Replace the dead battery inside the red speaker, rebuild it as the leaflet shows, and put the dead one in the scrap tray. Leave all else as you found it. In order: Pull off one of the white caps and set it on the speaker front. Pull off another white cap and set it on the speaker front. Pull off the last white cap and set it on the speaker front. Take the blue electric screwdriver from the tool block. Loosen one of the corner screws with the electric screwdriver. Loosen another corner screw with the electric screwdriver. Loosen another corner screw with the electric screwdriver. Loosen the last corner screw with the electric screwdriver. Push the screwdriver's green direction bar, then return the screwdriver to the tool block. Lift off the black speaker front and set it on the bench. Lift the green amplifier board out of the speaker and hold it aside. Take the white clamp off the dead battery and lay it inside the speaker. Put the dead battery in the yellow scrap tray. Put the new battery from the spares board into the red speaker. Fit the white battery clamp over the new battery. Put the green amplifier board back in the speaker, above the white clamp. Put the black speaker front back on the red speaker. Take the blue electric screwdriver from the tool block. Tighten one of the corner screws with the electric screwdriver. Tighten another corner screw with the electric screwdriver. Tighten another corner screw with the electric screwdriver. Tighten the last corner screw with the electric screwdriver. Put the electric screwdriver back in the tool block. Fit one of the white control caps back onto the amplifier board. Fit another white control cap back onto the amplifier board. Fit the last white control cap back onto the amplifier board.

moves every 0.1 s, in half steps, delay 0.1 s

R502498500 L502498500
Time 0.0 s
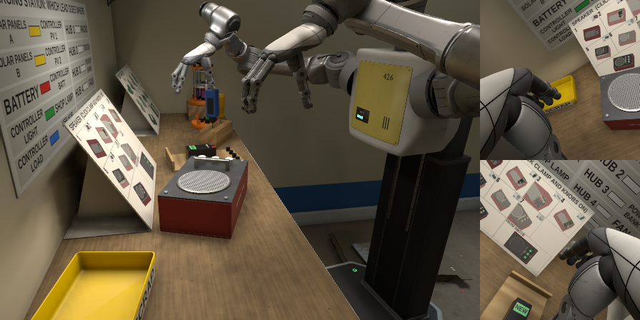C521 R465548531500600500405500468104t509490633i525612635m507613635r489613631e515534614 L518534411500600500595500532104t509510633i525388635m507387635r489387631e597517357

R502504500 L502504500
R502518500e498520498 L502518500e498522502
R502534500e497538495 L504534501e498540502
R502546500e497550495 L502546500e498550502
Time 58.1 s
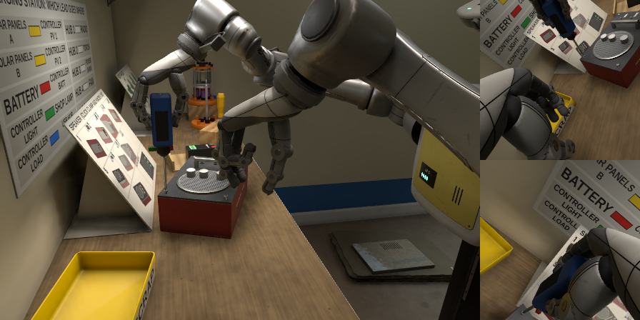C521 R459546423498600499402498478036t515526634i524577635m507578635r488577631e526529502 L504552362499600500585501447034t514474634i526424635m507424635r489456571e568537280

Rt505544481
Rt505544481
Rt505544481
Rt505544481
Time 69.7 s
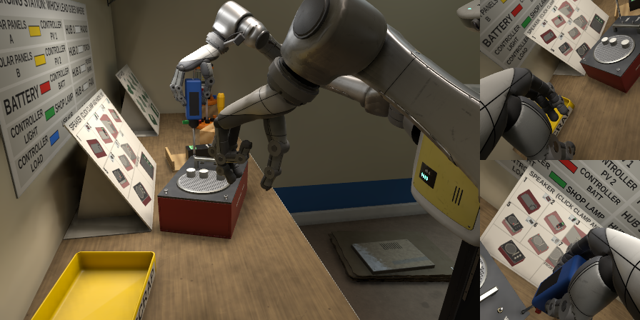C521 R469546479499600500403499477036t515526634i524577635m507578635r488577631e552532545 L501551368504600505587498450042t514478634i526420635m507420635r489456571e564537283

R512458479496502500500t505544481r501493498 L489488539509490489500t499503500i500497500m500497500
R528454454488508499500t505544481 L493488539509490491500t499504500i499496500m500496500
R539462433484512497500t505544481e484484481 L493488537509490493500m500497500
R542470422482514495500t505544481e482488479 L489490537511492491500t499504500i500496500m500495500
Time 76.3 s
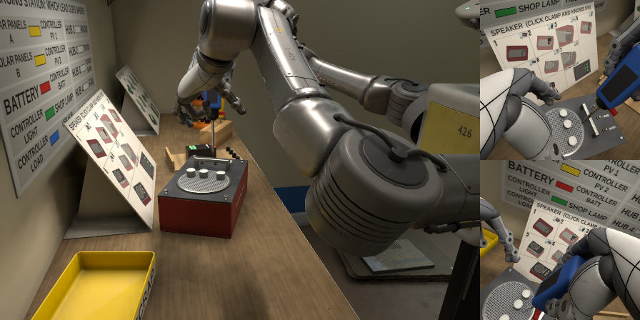C521 R483534462500597477400500499036t515526634i524577635m507578635r488577631e551526543 L486544428537578550593473474100t509507634i526390636m507390635r489456571e532538327

R496502599506508500500t506544481 L499506510493532511500t500498500i500501500m500502500r500500501
R498500596506508500500t506544481 L499508512493532513500t500500499i500500499m500504500r500500501
R498500594508508499500t506544481 L501508514493532513500i500500498m500503499
R497500594508508499500t506544481 L501510518495532510500t500499499i500503499m500504500
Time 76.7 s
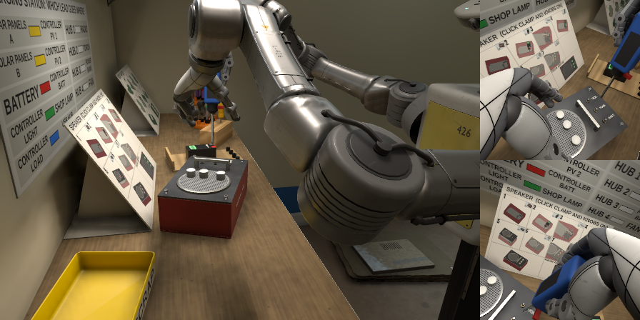C521 R482535487499598482400500505036t515526634i524577635m507578635r488577631e562527552 L486546431540585534585479451090t510501634i525394635m507396635r489456571e530538332

R497500594506508500500t506544481e542498527 L500510522495530510500t500497500i500505500m500505500
R495500595506508500500t506544481e542494525 L500512524495530512500t501496500i500506500m500505500e493494537
R498500596506508500500t506544481 L502512526493532513500t501496500i500506500m500505500
R498500596506510500500t506544481 L502510524493530513500t501496500i500505500m500505500
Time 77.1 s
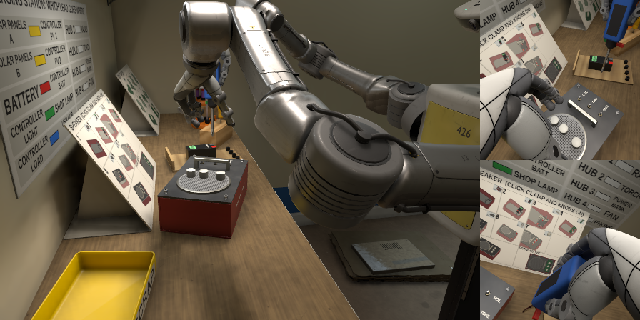C521 R481536505499599485401501510036t515526634i524577635m507578635r488577631e572526558 L485549436540589522574483435080t511497634i525401635m507401635r489456571e528537339

R497500594508510499500t506544481 L502512524495530512500t501496500i500505500m500504500
R495500595508508499500t506544481 L502512524495530512500t501496500i500506500m500505500
R495500595506508500500t506544481 L502512524495532512500t501496500
R497500594506508502500t506544481 L502512526493532513500t501496500i500505500m500505500
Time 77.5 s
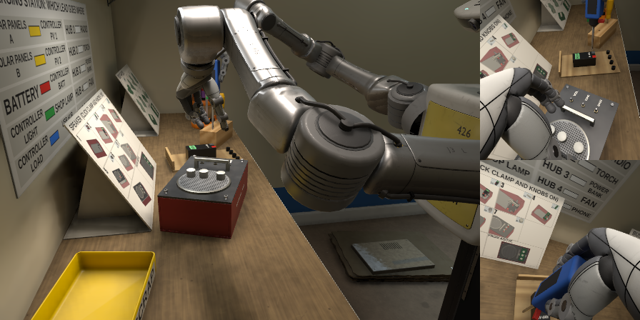C521 R479537530499599489402501517036t515526634i524577635m507578635r488577631e579525561 L484553441535593508556486419068t512492634i525408635m507407635r489456571e527537348

R497500594508508501500t506544481 L502512524493530513500t501496500
R497500594508508499500t506544481 L502512524493530511500t501496500i500505500m500505500
R497500593506508500500t506544481 L502512524495530510500t501496500m500504500
R496500595506508500500t506544481 L502512524495530512500t501496500i500505500m500505500
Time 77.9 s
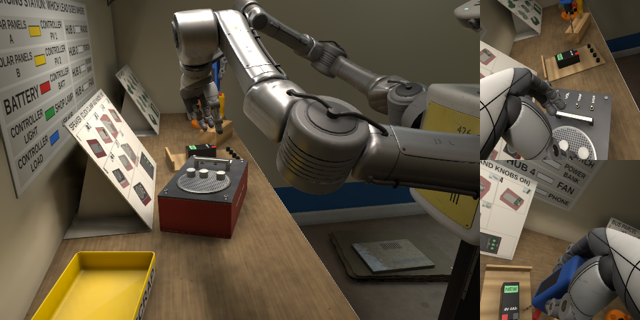C521 R478538548499600493402500522036t515526634i524577635m507578635r488577631e583525563 L484556446529596497540485410058t512487634i525413635m507412635r489456571e526536358

R497500594508510499500t506544481e498498498 L502512524493532513500t501496500
R497500594508510501500t506544481 L504512524493532513500t501496500i500505500m500505500
R497498594508508501500t506544481 L504512524495530512500t501496500
R497512585506508500500t506544481 L504512524495530512500t501496500i500505500m500505500
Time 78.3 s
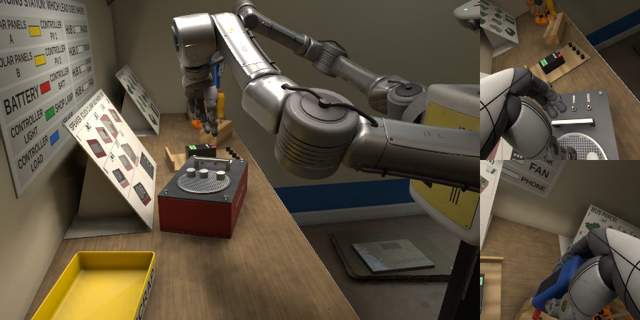C521 R477539570499600498404500528036t515526634i524577635m507578635r488577631e583525563 L484559452518598487519484403048t513482634i525418635m507418635r489456571e527535367

R497534566504506500500t506544481 L504514522493532513500t501496500
R500548544504504502500t506544481 L504514522493532513500t501496500i500504500m500505500
R501546518t506544481 L504512522495530512500t501496500i500504500
R504532502t506544481 L506514520495530510500t501496500i500504500m500505500
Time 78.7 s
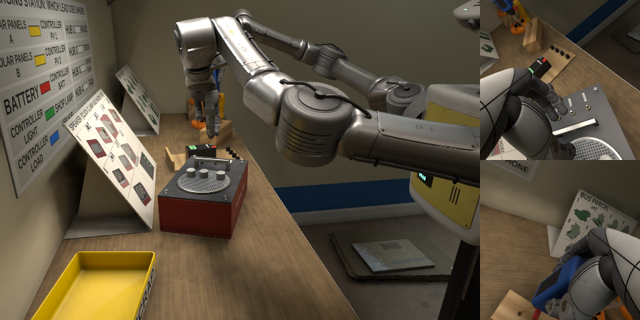C521 R476550581499600500405499531036t515526634i524577635m507578635r488577631e584528564 L483563457504598479495479402036t514477634i525424635m507424635r489456571e528534376

Rt506544481 L505518518493530511500t501497500i500504500
Rt506544481 L503526514495524510500t501497500
R502494496t506544481m500486495 L503536508t501497500
Rt506544481 L504534502t500493499i500503500m500505499r500500499
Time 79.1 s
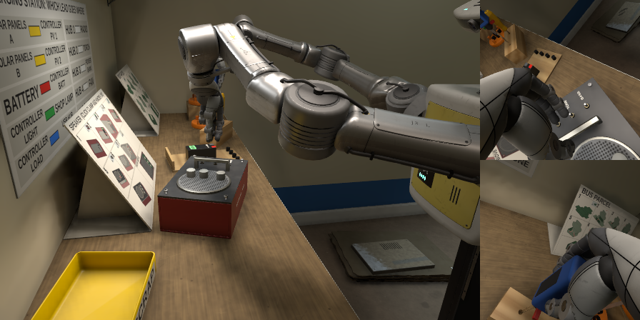C521 R476551581499600500405499531036t515526634i524577635m507578635r488577631e585528564 L483569460496597476483476404029t515473634i525427635m507427635r489456571e529536382

Rt506544481 L504516500t501485496i499508498m500508497r500500497
Rt506544481 L504502498t500500501i500499500m500499500r500500501
Rt506544481 Lr500500501
Rt506544481
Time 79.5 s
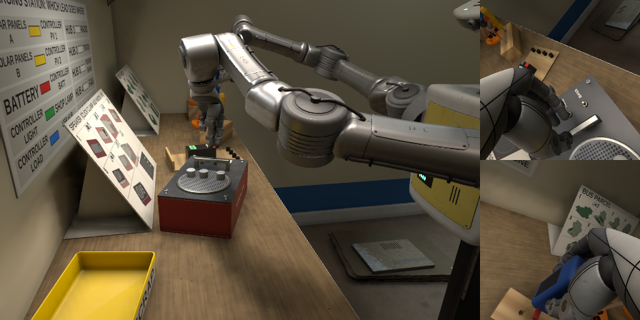C521 R476551581499600500405499531036t515526634i524577635m507578635r488577631e585528564 L483571460496597476483476404026t515470634i525428635m507428635r489456571e529537382

Rt506544481
Rt507544481 Lt500501500
R502494496t507544481
Rt507544481
Rt507544481
Rt507544481
Rt507544481
R504498496t507544481
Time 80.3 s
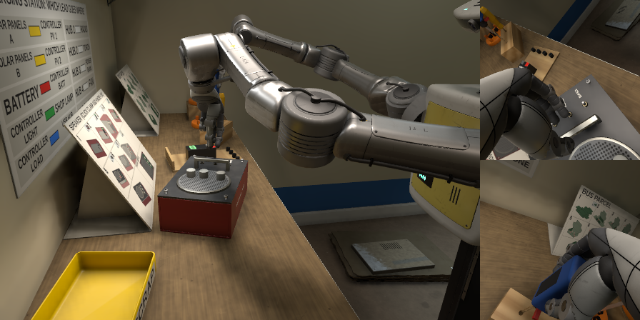C521 R476551580499600500405499531036t515526634i524577635m507578635r488577631e585528564 L483571460496597476483476404028t515471634i525427635m507427635r489456571e529537382

R502514498502500500500t507544481
R502532500t507544481
R502548500t507544481
R502556498t507544481
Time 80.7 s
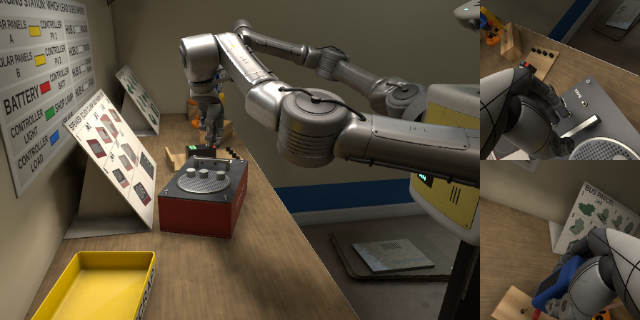C521 R475558581499600501405499531036t515526634i524577635m507578635r488577631e586530565 L483571460496597476483476404028t515471634i525427635m507427635r489456571e529537382

R504560498t507544481
R504558498t505535488i499480495m499489497r500495499
R504534498t501512498i500493499m500496499r500498500
Rt500499500i499500500m501500500r500501500
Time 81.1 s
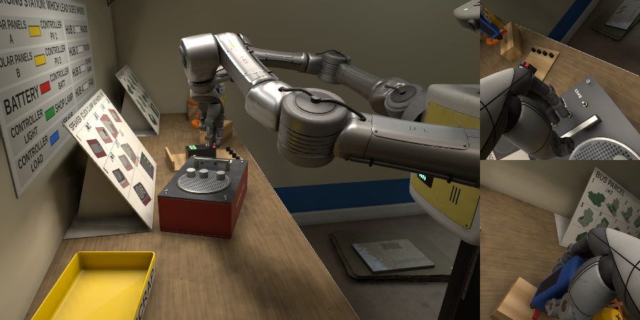C521 R475570581499600501405499531037t514525634i525578636m507578636r488577632e589532566 L483571460496597476483476404028t515471634i525427635m507427635r489456571e529537382

R504500496i499501500m500501500
Rm500501500r500501500
Rt500501500i500501500m500501500r500501500
Rt500498500i500503500m500503500r500503500
Rt499494500i500507500m500507500r500508500
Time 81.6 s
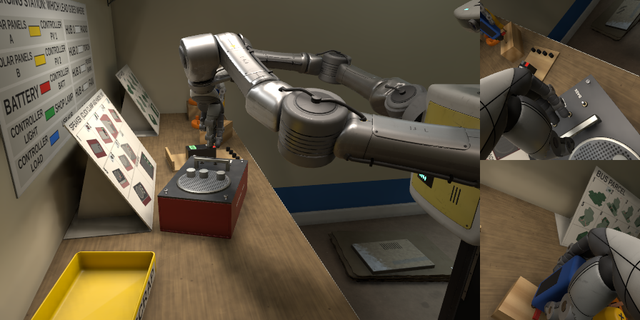C521 R475570580499600501405499531041t514523634i524580636m507580636r488579632e589532566 L483571460496597476483476404028t515471634i525427635m507427635r489456571e529537382

Rt498490500i501509500m500509500r501509500
Rt498490500i501510500m499510500r501510500
Rt499491500i501510500m499510500r500509500
Rt499494500r500507500
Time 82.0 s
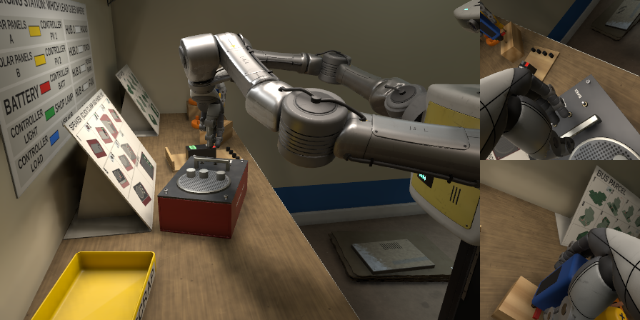C521 R475570580499600501405499531066t512511634i525593636m506593636r489592632e589532566 L483571460496597476483476404028t515471634i525427635m507427635r489456571e529537382

Ri500502500m500502500r500503500
hold
Ri500498500m500498500
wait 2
R502470498
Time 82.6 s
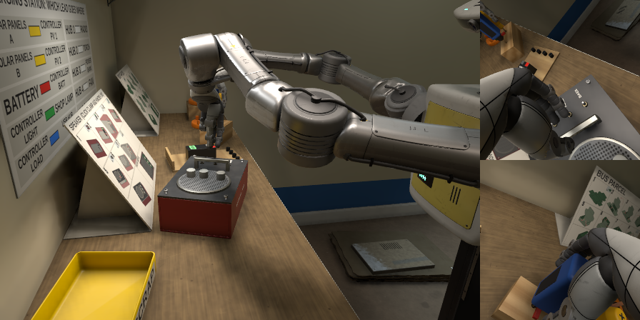C521 R475570580499600501405499531070t512508634i525594636m506594636r489595632e589532566 L483571460496597476483476404028t515471634i525427635m507427635r489456571e529537382

R502442498
R502416498e477484490
R504404494500502500500m500499500r500499500
R508410473498504502500t500502500
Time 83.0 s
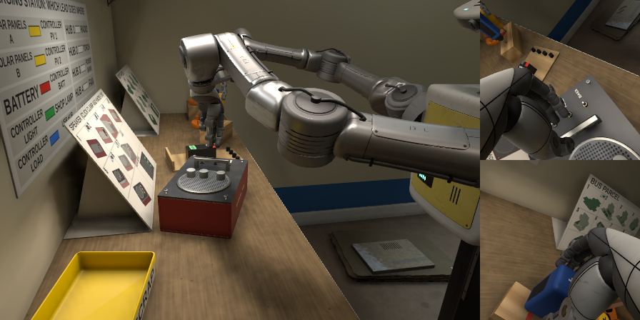C521 R475554580499600500405499532070t512508634i525594636m506594636r489595632e586529565 L483571460496597476483476404028t515471634i525427635m507427635r489456571e529537382

R512434449496506504500t500510500i499495500m500497500r500497500
R514472427493510507500t500501500i500498500m500498500
R519506408491514509500t500504500i500498500m500497500r500497500
R520522400491514509500t500499500
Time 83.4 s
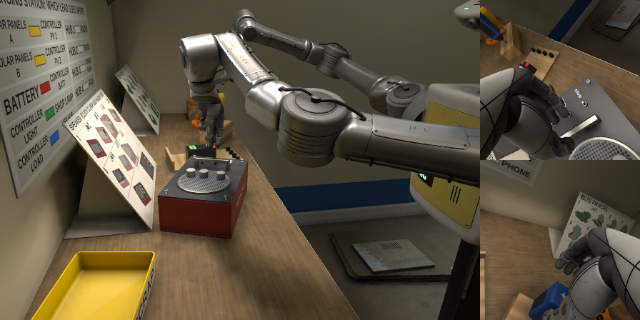C521 R478548566494600496408496539063t512512634i525591636m506591636r489592632e590526565 L483571460496597476483476404028t515471634i525427635m507427635r489456571e529537382

R520526398489514509500
R518526398487514509500t500501500r500498500
R520528400489514507500t500509499i500496499m500497499r500497500
R520526400489512507500t500502500i500498500
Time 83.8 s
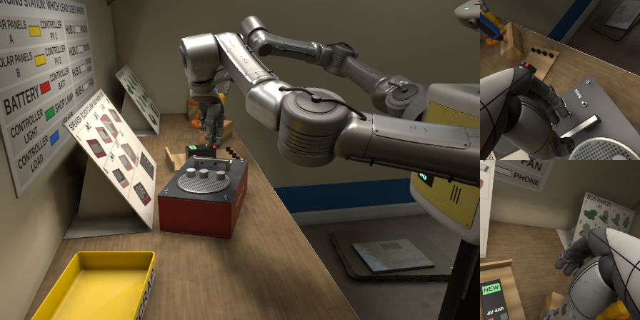C521 R481553547487599491412493548060t512513634i525590636m506590636r489590632e594526566 L483571460496597476483476404028t515471634i525427635m507427635r489456571e529537382

R520526398489512509500t500503500i500498500r500497500e488510499
R520526398489514509500t500511499i500493500m500495500e480514498
R520526398489514507500t500501500i500497500m500498501r500497500e465522495
R518528398489512507500t500502500i500498500e457528493
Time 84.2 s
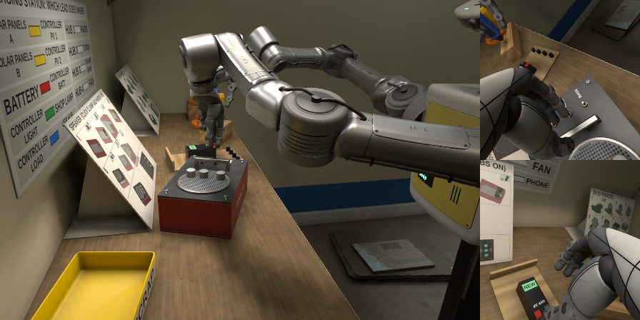C521 R485559525479597485419491557045t514523634i525584635m506585635r489586632e590528566 L483571460496597476483476404028t515471634i525427635m507427635r489456571e529537382

R518526398489512509500t499496500i500499500m500498500r500497500
R520526398489514509500
R520526398489514507500t500499500
R518526398489512507500t500502500i500499500r500498500
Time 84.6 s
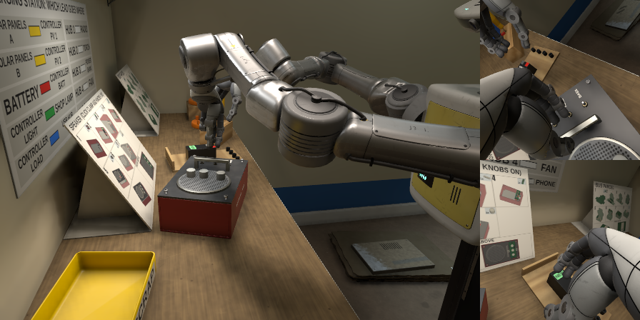C521 R488565503471594480426491566047t513519634i525583635m506583635r489583632e578536563 L483571460496597476483476404028t515471634i525427635m507427635r489456571e529537382

R514528401489512507500t500508499i500496499m500498499
R503534406493510507500t500501500i500499500m501500500e412554453
R487540415494508504500t500507499i500495500m500497500e416548449
R477538436t499497501i500500501m500499501e432540453
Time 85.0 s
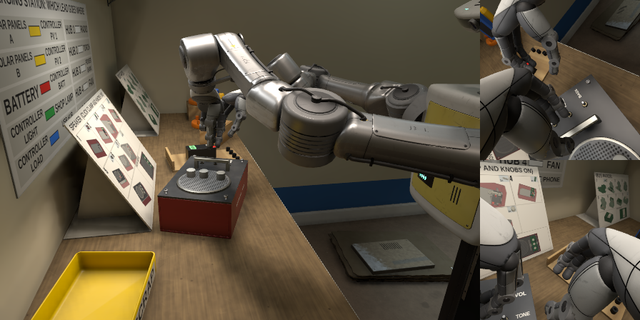C521 R488573481463590476433492573040t514524634i525580635m507581635r489581632e560547553 L483571460496597476483476404028t515471634i525427635m507427635r489456571e529537382

R477530458
R486516479i500502500
Rt500499500
hold
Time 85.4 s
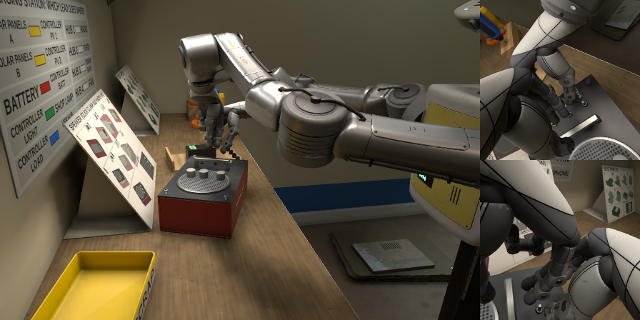C521 R484577475464590476433493574043t514521635i525580636m506581636r489581632e554551549 L483571460496597476483476404028t515471634i525427635m507427635r489456571e529537382

hold
hold
hold
R502498500
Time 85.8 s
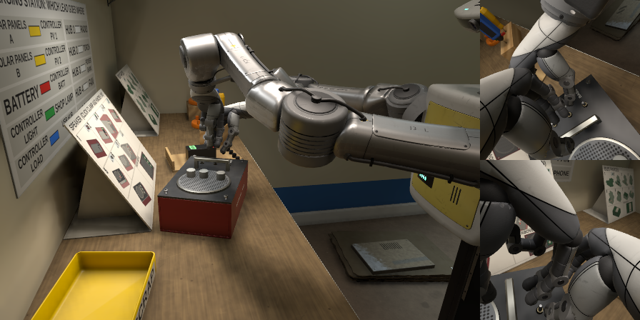C521 R485577475464590476433493574043t514522634i525580635m506581636r489581632e554551549 L483571460496597476483476404028t515471634i525427635m507427635r489456571e529537382

hold
R502498500
hold
hold
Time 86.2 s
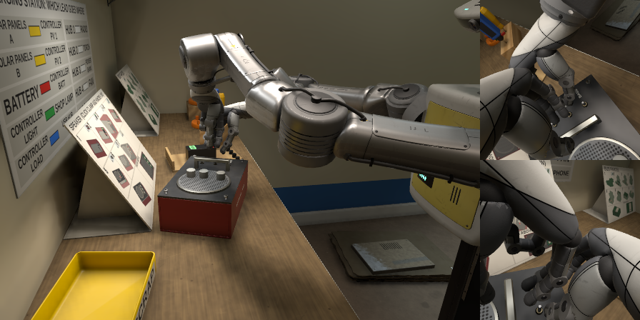C521 R485577476464590476433493574043t514522634i525580635m506581636r489581632e555551549 L483571460496597476483476404028t515471634i525427635m507427635r489456571e529537382

hold
R502504496500502502500 L502508498t500498500
R500514494 L500520496t500499500i500501500m500501500
R500528496 L500532496500502500500e500514500
R502536498 L500536496
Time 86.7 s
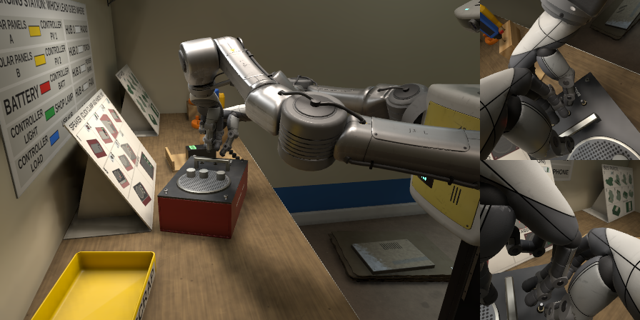C521 R484582475463590476434492574043t514522634i525580635m506581636r489581632e554553548 L482576460496597476483476405026t515470634i525428635m507428635r489456571e529539381

R502524498 L502538498
L504534498
L504520498
hold
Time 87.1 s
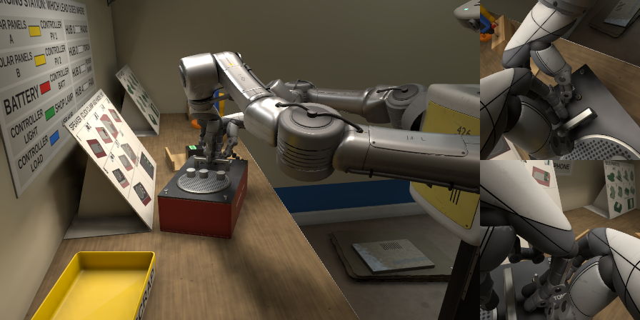C521 R484584475463590476434492574043t514522634i525580635m506581636r489581632e554555549 L482582460496597476482476405026t515470634i525428635m507428635r489456571e528543380

hold
R504498500 Lt500498500i500501500m500501500
Li501500500m500501500
Lt501491498i500503499m500504499r500500499
Lt500499500i500501500m500501500r500500501
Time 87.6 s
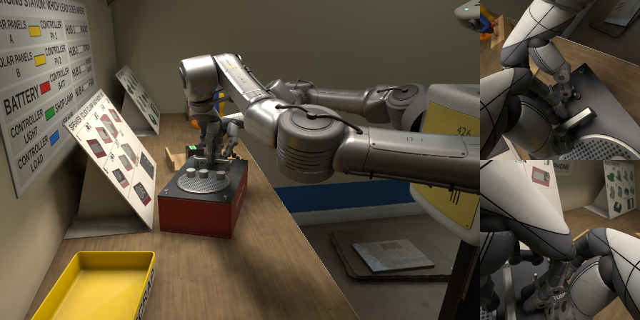C521 R484584475463590476434492574043t514522634i525580635m506581636r489581632e555555549 L482582460496597476482476405023t515468634i526429635m507429635r489456571e528543380

Lt500499500i500503500m500503500r500500501
Lt500500501i500503501m500503501
Lt500501500i500501500m500500501
Lt501491498i499503499m500503499r500500498
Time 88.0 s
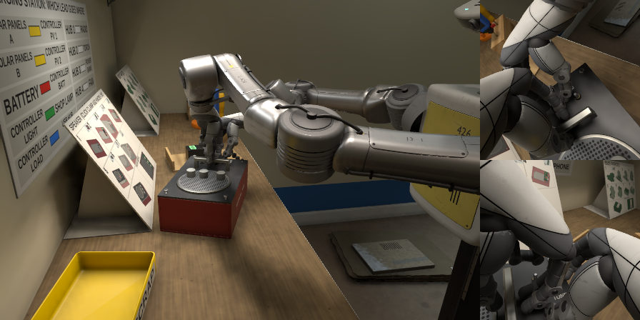C521 R484584475463590476434492574043t514522634i525580635m506581636r489581632e555555549 L482582460496597476482476405017t516466634i526432635m507433635r489456572e528543380

Lt500499500i500502500m500502500r500501500
Li500503501m500504500r500500501
Lt499503500i500503500r500500501
Lt501493498m500503499r500500499
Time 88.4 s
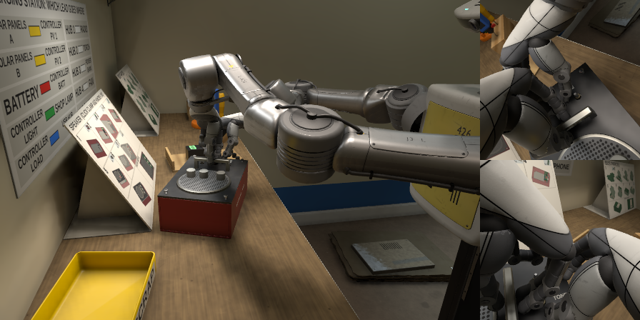C521 R484584475463590476434492574043t514522634i525580635m506581636r489581632e555555549 L482582460496597476482476405012t516465634i525436635m507436635r489457572e528543380

Lt502482495i499506498m500507497r500500497
Lt503474491i498510496m499511495r500500497
R502498498 Lt502475490i498511495m499512494r500500497
R502502498 Lt502478492i499510496m499511495r500500497
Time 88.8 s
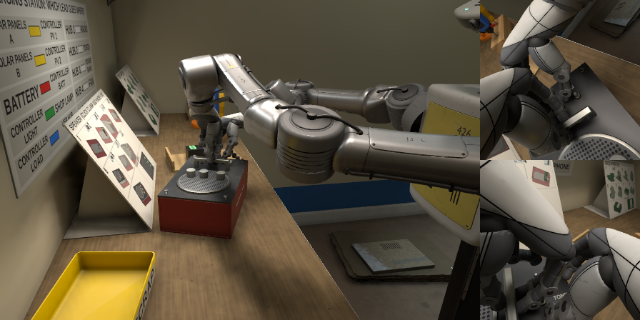C521 R484584475463590476433492574043t514522634i525580635m506581636r489581632e555555549 L482582460496597476482476405007t517461634i525437634m507437635r489457568e528544380

R502506498 Lt502476490i499511496m499512494r500500497
Lt503467484i498515494m499516491r500500497
Rt500499500 Lt504466483r500499497
Lt504466483i497516493m499517491r500499497
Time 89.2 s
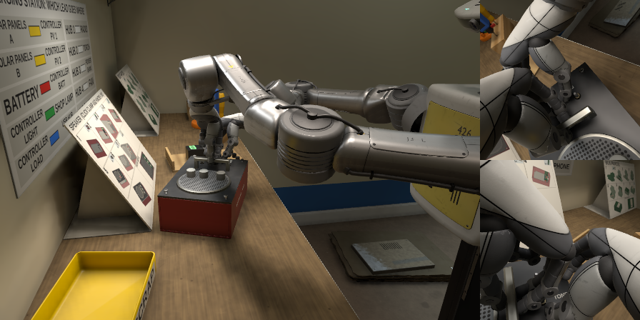C521 R484584475463590476433493574042t514522634i525580635m506581636r489581632e555555549 L482582460496597476482476405006t517460633i526438634m507438634r489456564e528544380

R502506500 Lt504466483r500499497
Rt500498500 Lt504466483r500499498
Lt503466483r500499498
Lt503466483r500498499
Lt503466483
Lt503466483
